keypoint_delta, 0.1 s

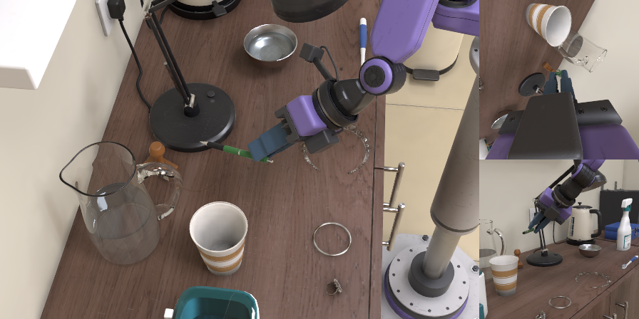R -7 767 582, -73 68 -1, -57 -62 -54, 11. Camera 980, -4 80 59, 100 5 0

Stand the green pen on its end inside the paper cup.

R487480498499498475509509492
